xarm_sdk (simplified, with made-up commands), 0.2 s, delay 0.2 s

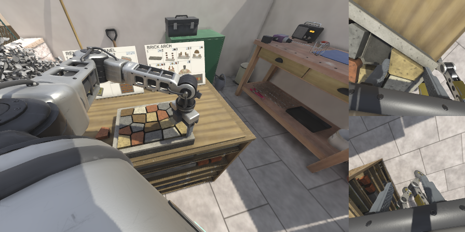R 345 -383 208, 0 0 -100, -72 -70 1, 58. L 376 207 84, 0 1 -100, -30 -95 -1, 69. Base. Head 37 47. Camera 104 48 495, 54 41 -73, 60 -80 0
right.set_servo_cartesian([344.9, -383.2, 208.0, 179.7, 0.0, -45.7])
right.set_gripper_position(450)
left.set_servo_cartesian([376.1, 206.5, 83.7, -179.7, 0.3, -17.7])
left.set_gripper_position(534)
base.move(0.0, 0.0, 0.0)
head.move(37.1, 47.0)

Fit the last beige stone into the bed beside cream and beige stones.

right.set_servo_cartesian([344.8, -383.2, 208.0, 179.7, 0.0, -45.7])
left.set_servo_cartesian([376.1, 206.5, 79.7, -179.7, 0.2, -17.7])
left.set_gripper_position(458)
